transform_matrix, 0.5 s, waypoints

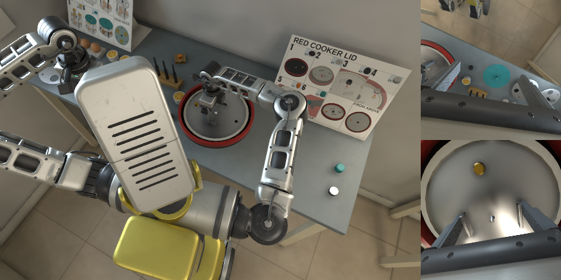R 470 19 106, 0 0 -100, 98 -20 0, 105. L 270 300 366, 0 0 -100, 0 100 0, 110. Base. Camera -82 -144 957, 44 14 -89, 26 -96 -3
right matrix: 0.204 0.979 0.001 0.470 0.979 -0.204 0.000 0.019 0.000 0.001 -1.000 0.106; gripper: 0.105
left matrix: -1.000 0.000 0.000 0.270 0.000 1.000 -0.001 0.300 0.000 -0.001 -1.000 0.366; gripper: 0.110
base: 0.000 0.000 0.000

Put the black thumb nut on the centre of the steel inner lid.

right matrix: 0.204 0.979 0.001 0.469 0.979 -0.204 -0.001 0.019 -0.001 0.001 -1.000 0.114; gripper: 0.110
left matrix: -0.999 0.000 0.036 0.265 0.000 1.000 -0.004 0.307 -0.036 -0.004 -0.999 0.369; gripper: 0.070
